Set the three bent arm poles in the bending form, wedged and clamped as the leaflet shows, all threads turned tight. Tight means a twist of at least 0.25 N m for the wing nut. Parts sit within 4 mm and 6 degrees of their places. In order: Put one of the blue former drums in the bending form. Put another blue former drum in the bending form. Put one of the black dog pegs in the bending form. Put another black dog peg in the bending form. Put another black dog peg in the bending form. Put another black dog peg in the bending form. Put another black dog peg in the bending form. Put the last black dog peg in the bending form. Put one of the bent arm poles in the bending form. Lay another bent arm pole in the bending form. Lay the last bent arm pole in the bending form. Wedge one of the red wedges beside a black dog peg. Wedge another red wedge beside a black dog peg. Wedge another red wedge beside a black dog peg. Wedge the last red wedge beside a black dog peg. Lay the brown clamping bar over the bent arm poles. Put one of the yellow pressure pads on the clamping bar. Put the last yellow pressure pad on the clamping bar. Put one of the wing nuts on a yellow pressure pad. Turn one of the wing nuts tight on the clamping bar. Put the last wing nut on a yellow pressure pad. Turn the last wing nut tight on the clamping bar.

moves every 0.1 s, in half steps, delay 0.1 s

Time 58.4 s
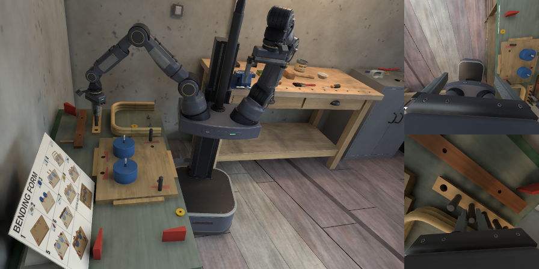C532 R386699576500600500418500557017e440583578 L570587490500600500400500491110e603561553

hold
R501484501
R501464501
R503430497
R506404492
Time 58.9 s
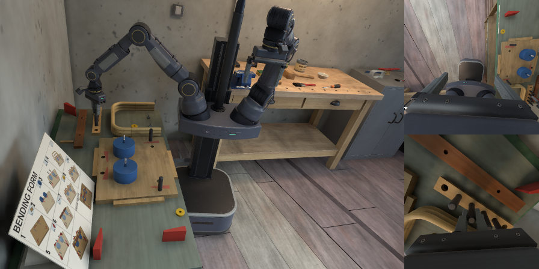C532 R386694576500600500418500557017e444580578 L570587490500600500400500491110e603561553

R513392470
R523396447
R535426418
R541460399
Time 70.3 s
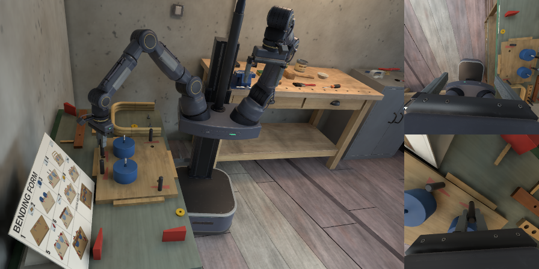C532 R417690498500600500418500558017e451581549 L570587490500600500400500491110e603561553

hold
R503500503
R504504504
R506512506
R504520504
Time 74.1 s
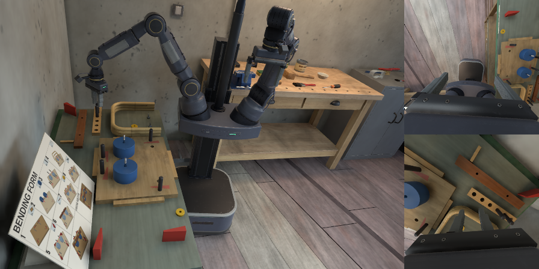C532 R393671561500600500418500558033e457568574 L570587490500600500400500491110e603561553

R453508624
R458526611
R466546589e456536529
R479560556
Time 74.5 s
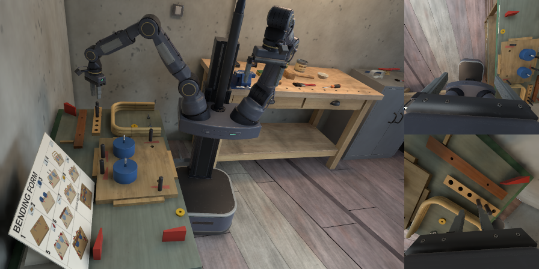C532 R385675581500600500418500558033e452572577 L570587490500600500400500491110e603561553

R491560528
R500546506
R503528503
hold
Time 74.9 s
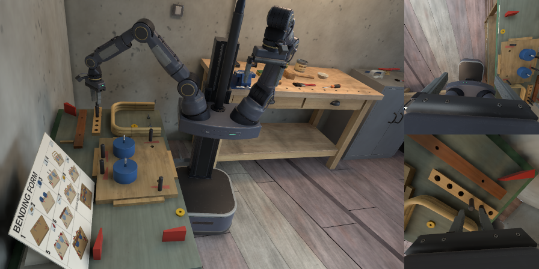C532 R383686587500600500418500558033e445578581 L570587490500600500400500491110e603561553

R501502501
hold
hold
R501510501
R501522501499498501500
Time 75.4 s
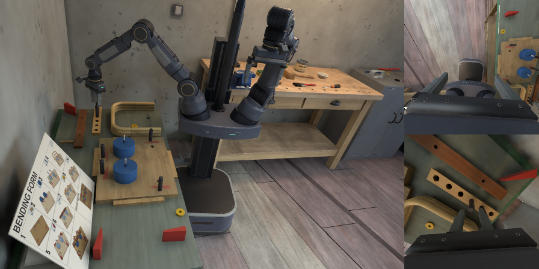C532 R383687587500600500418500558033e444579581 L570587490500600500400500491110e603561553

R503538503
R503546503
R501542501
R501530501500500500467
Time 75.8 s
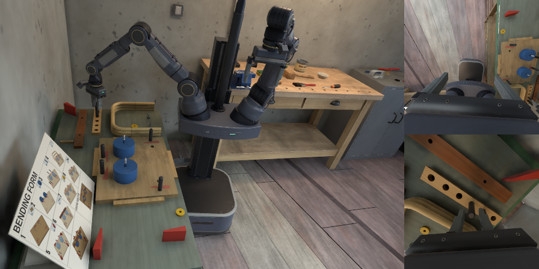C532 R383696587500600500418500557033e441583581 L570587490500600500400500491110e603561553

R501514501
R501506501
hold
hold
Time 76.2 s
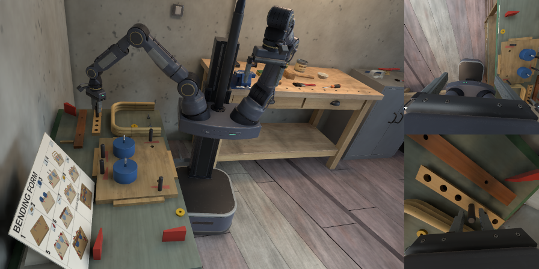C532 R383699587500600500418500557027e439585581 L570587490500600500400500491110e603561553

hold
hold
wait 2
R501482501
R503460500
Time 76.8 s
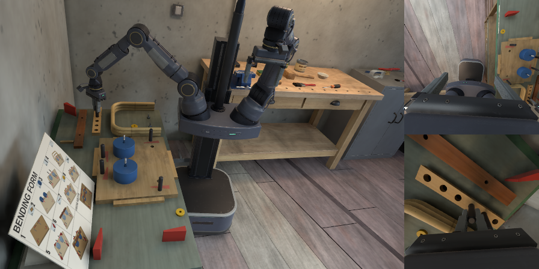C532 R383699587500600500418500557017e439585581 L570587490500600500400500491110e603561553

R507428496
R516404487
R536404465
R557424441
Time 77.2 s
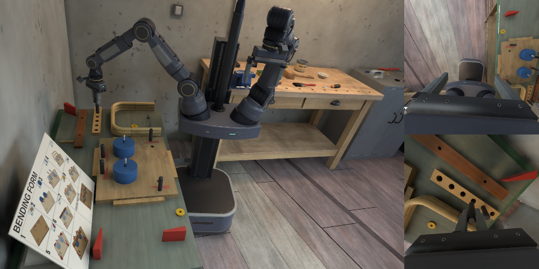C532 R385683585499600500418499557017e446578580 L570587490500600500400500491110e603561553

R576454418
R583482411
R587496406
R588496404
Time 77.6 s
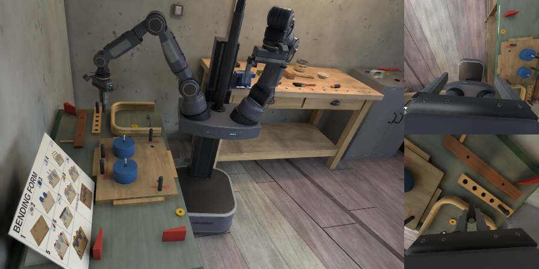C532 R403675565499600500418499557017e462565575 L570587490500600500400500491110e603561553

R587496406
R589498405
R589498405
R586498408
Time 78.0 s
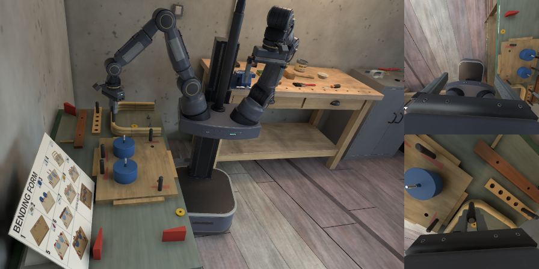C532 R419675547499600500418499557017e468562574 L570587490500600500400500491110e603561553

R587496406
R587496406
R587496406
R587498406
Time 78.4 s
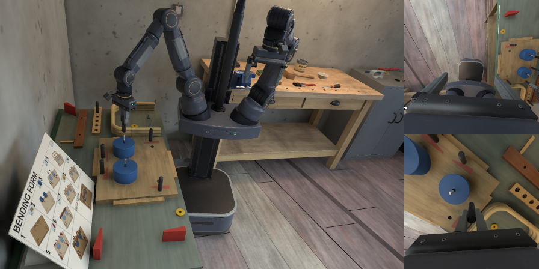C532 R436675527499600500418499557017e470561573 L570587490500600500400500491110e603561553

R586498408
R589498405e478520457
R587496406500500500500e478524449
R586496408
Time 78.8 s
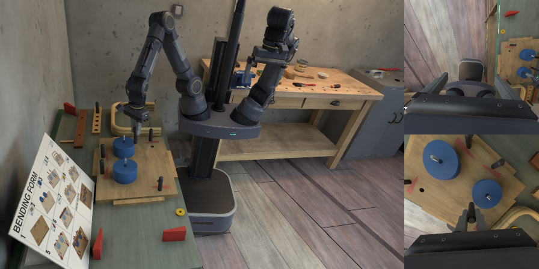C532 R457675504499600500418499557017e465565563 L570587490500600500400500491110e603561553

R585496406
R586498405
R587500406
R586506411
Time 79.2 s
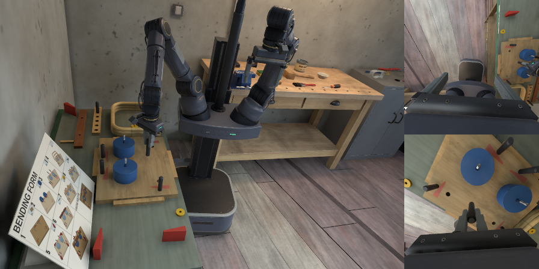C532 R472674486500600501418499557017e464569552 L570587490500600500400500491110e603561553

R569530427
R554554444
R530562468
R513556487
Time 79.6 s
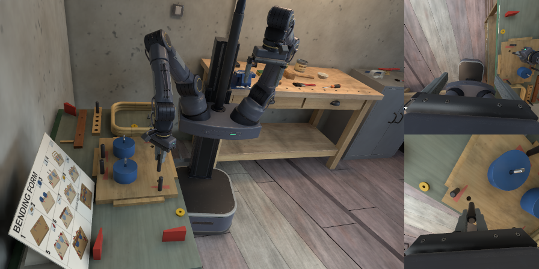C532 R486682471500600501418499557017e467578535 L570587490500600500400500491110e603561553

R503538500e492524480
R501524504
R499510501
hold
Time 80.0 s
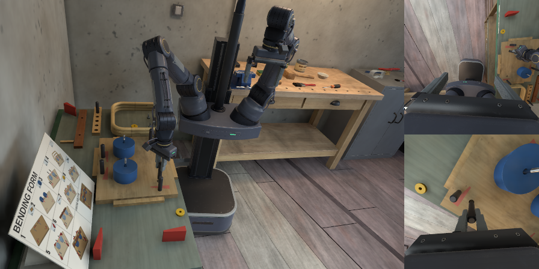C532 R486690470500600500418500557017e466583529 L570587490500600500400500491110e603561553

hold
hold
R501504501
R501512501
R500520500
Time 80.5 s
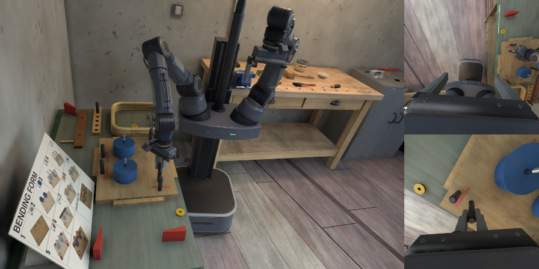C532 R486691470500600500418500557017e466583529 L570587490500600500400500491110e603561553

R500522500499500501500
R501524501
R501522504
R500512503
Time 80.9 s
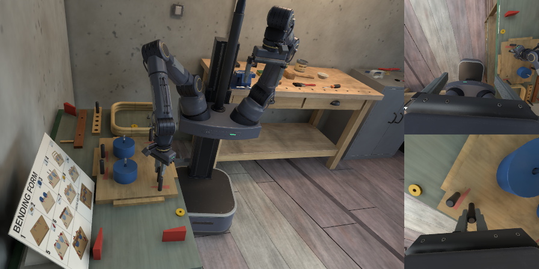C532 R486696470499600500418499557017e467586526 L570587490500600500400500491110e603561553

hold
hold
R501498501500500500513
hold
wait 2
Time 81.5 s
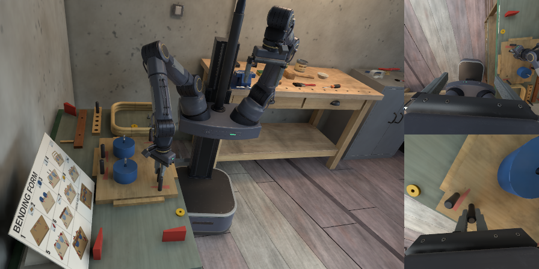C532 R486698470500600500418500557017e466587526 L570587490500600500400500491110e603561553

hold
hold
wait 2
R501482501
R500462503500500500503
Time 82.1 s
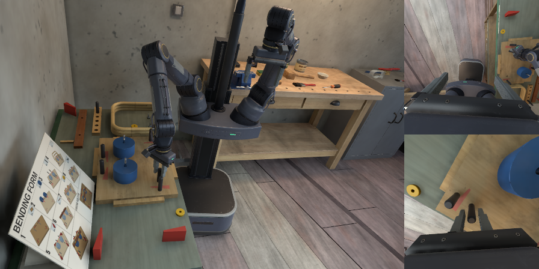C532 R486697470499600500418500557030e466587526 L570587490500600500400500491110e603561553

R500428506
R493404513
R478392529
R461400549
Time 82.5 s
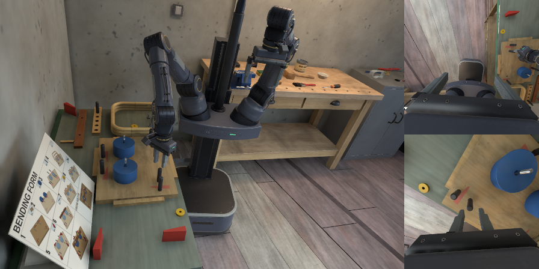C532 R485682472499600499418500557033e467580533 L570587490500600500400500491110e603561553

R441424571
R431456587
R422480595
R418496599
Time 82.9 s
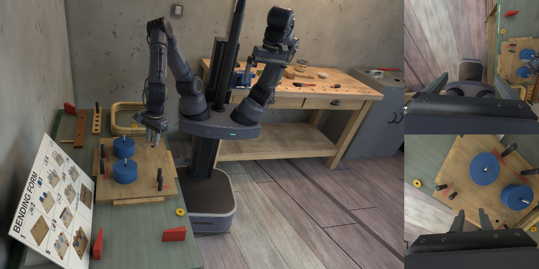C532 R472668487500600499418500557033e466569551 L570587490500600500400500491110e603561553

R418504599
R421506599
R419504601
R420504598
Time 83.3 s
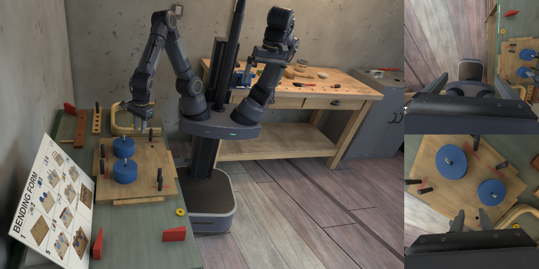C532 R455669508500600499418500557033e469562567 L570587490500600500400500491110e603561553

R420504598
R420506598
R420506598
R421506599
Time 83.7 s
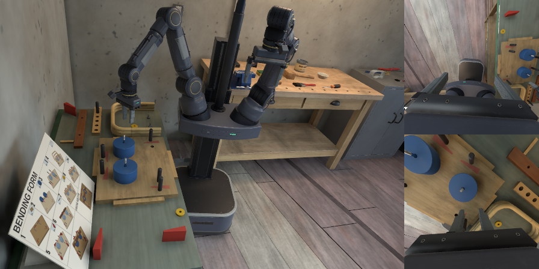C532 R438671528500600500418500557033e473560575 L570587490500600500400500491110e603561553

R421504599
R420504598
R417504601
R418504599500500500500
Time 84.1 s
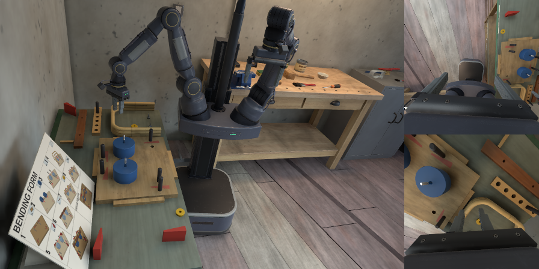C532 R418672551500600500418500557033e471560575 L570587490500600500400500491110e603561553

R420506598e460520499
R418506599e453524504
R421504599
R421504599
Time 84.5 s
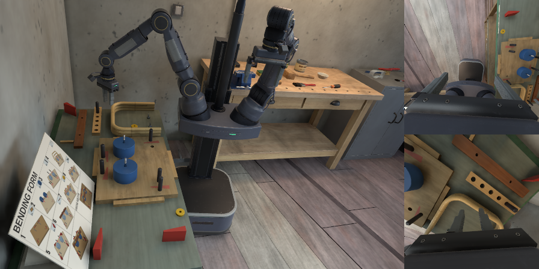C532 R403673569500600500418500557033e465564575 L570587490500600500400500491110e603561552

R421504597
R421508597
R430520588
R442534573
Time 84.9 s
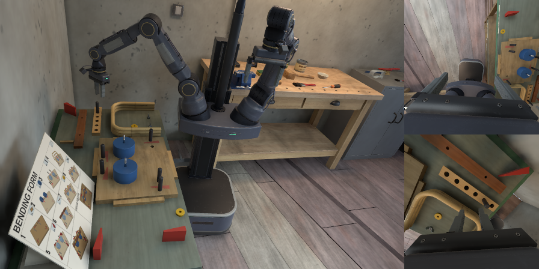C532 R387675590500600500418500557033e453572578 L570587490500600500400500491110e603561553

R465544545
R484548521
R499536504
R501524501
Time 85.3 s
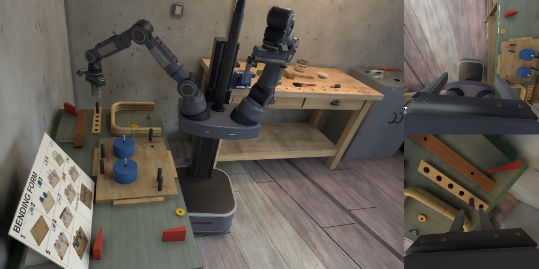C532 R380684598500600500418500557033e443581581 L570587490500600500400500491110e603561553

R503510500
hold
hold
hold
R501510501
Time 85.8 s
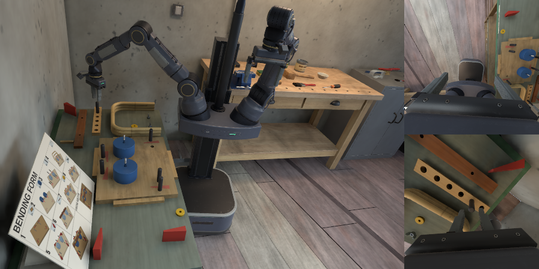C532 R380687598500600500418500557033e442582581 L570587490500600500400500491110e603561553

R503524503501502499500
R504540501
R503546503
R503542503
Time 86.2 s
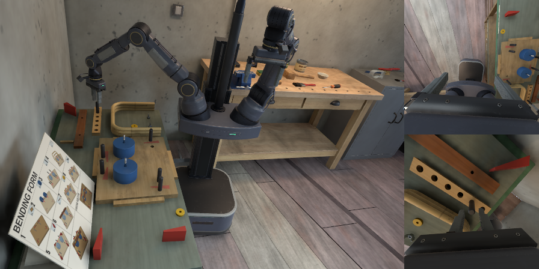C532 R380691598501600501418500558033e440584581 L570587490500600500400500491110e603561553

R503530503500500503467
R501516501
R501506501500500500500
hold
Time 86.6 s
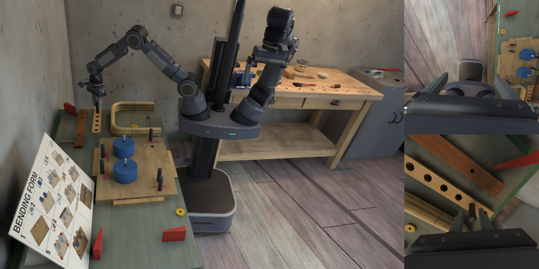C532 R380699598500600501418499558022e437588582 L570587490500600500400500491110e603561553

R501498501
hold
hold
R501482501
R501462501
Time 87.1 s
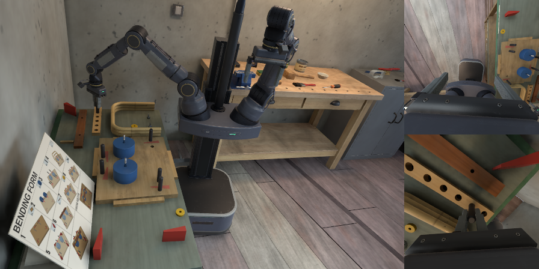C532 R380699598500600501418500558017e437588582 L570587490500600500400500491110e603561553

R506430497
R516408490
R539404474
R564422454
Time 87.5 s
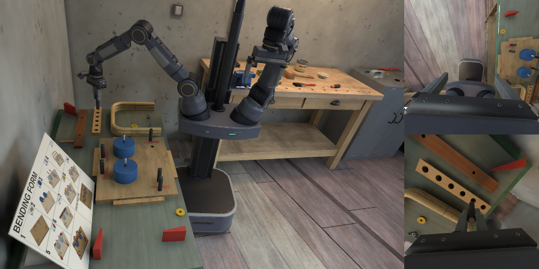C532 R382683596500600501418499558017e443581581 L570587490500600500400500491110e603561553

R584450437
R597478431
R604494426
R604496426
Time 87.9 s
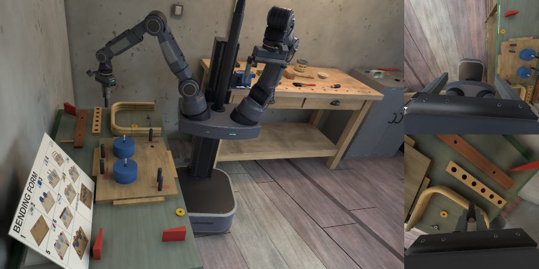C532 R400675583500600501418499558017e458567577 L570587490500600500400500491110e603561553

R601496426
R601498426
R601498426
R604496426
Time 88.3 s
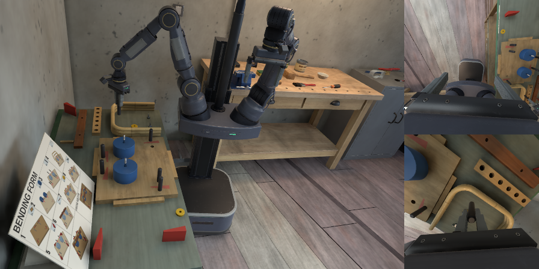C532 R421675567500600501418499558017e472560577 L570587490500600500400500491110e603561553

R603496428
R604498426
R604498426
R601496426
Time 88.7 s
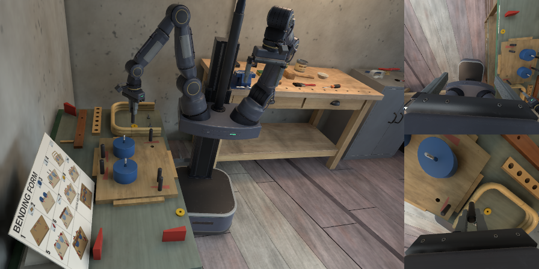C532 R442674551500600501418499557017e482556581 L570587490500600500400500491110e603561553

R601500426
R597506431
R580530442
R561554457
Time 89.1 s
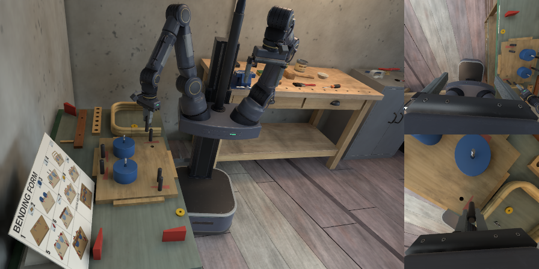C532 R465677534499600501418499557017e480557580 L570587490500600500400500491110e603561553

R533562476
R514554492500500500500e440530455
R503538500
R503524503
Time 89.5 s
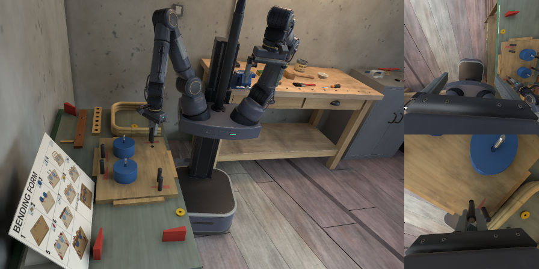C532 R469688531500600501418499557017e469561572 L570587490500600500400500491110e603561553

R501510501
hold
hold
hold
R503504506499500499500
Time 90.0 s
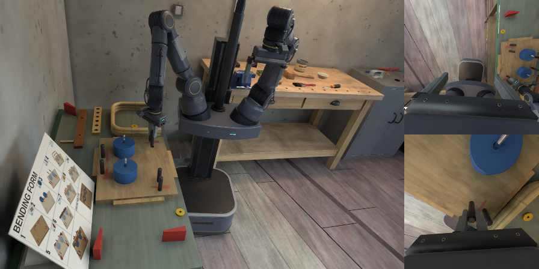C532 R469690531500600501418499557017e466564569 L570587490500600500400500491110e603561553

R504512507497500500500
R504520507
R503524503
R501524501
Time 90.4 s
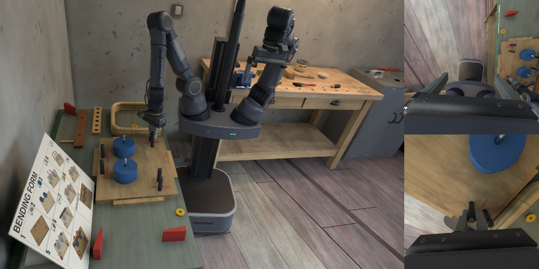C532 R469693531500600500418500557017e464565568 L570587490500600500400500491110e603561553

R500522503
R501514501
R501504501
hold
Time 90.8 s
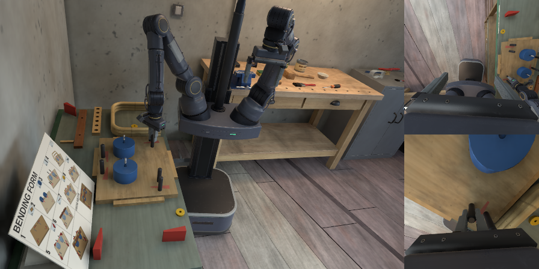C532 R469697531500600500418500557017e461568564 L570587490500600500400500491110e603561553

hold
R501498501500500500513
hold
hold
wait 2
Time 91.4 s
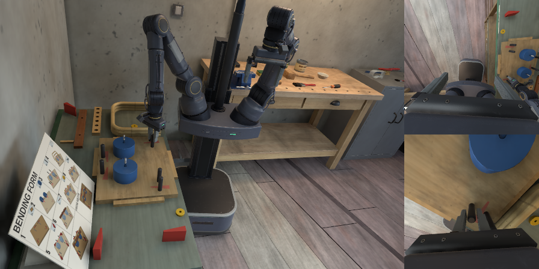C532 R469697531500600500418500557029e461568564 L570587490500600500400500491110e603561553

hold
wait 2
R501480501
R500458503500500500506
R494422508500498500500
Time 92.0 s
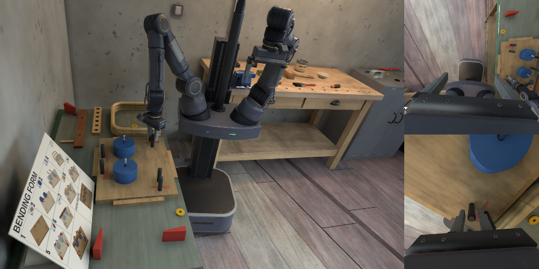C532 R469695531500600500418500557030e462567565 L570587490500600500400500491110e603561553

R486396514500494500500
R466398531500486500500
R443416550500476500500
R418456568499468499500
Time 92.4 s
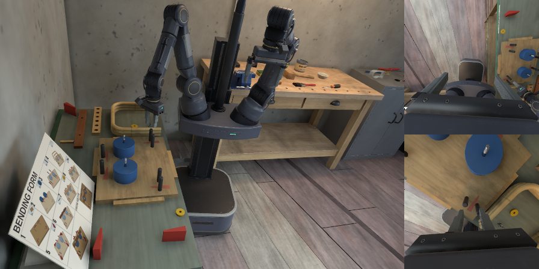C532 R464676536500600500414500551036e480557580 L570587490500600500400500491110e603561553

R403490581500460500500
R396516588500458500500
R397526586501458501500
R397530586501458501500
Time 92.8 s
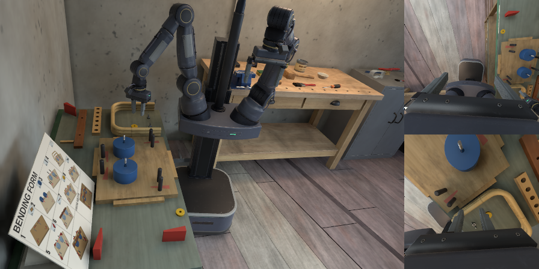C532 R444674552501600499404501527036e486555582 L570587490500600500400500491110e603561553

R396532588501458501500
R394532589501458501500
R396532588501458501500
R404532582501460501500
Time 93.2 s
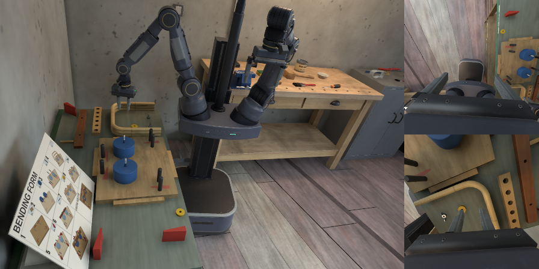C532 R422681570501600500400501497036e472560577 L570587490500600500400500491110e603561553

R413534577500462503500e424544507
R437544556500472503500
R466550531501486501500
R489544508501494501500
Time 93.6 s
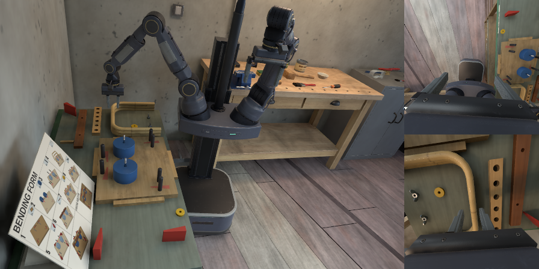C532 R406689583500600500403500475036e457568577 L570587490500600500400500491110e603561553

R500530503
hold
R501502501
hold
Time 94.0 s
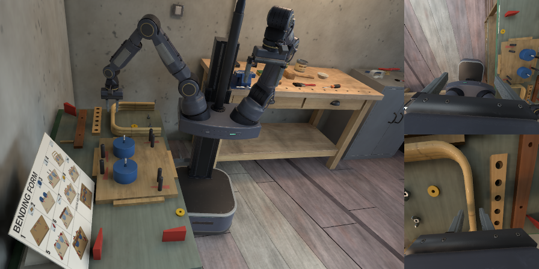C532 R405694584500600500403500474036e452572577 L570587490500600500400500491110e603561553

hold
R503516500
R504532501
R504540501
R501534501500500500464
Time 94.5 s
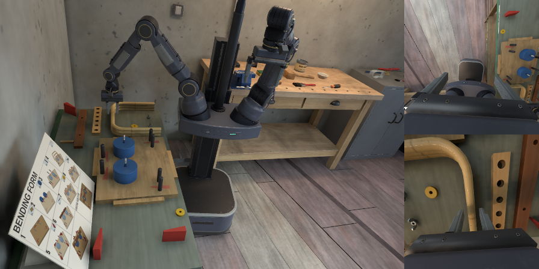C532 R406699584500600500403500474036e449574577 L570587490500600500400500491110e603561553

R501520501
R501508501
hold
hold
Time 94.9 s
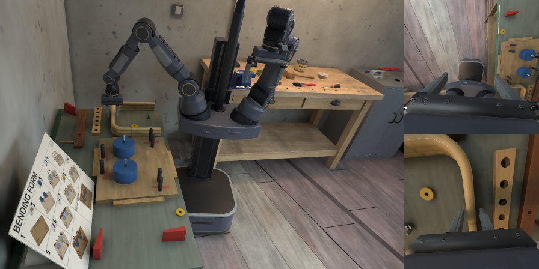C532 R406703584500600500403500474020e446577577 L570587490500600500400500491110e603561553

hold
hold
hold
R501482501
R503462500
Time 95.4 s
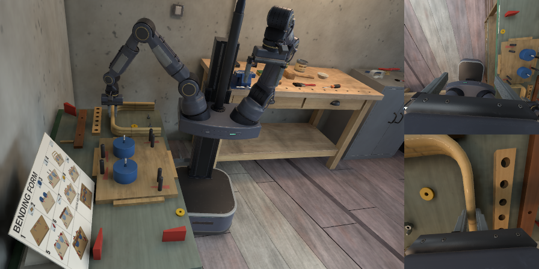C532 R406703584500600500403500474019e446577577 L570587490500600500400500491110e603561553

R506434494
R509414483
R512408461499500499500
R516420439
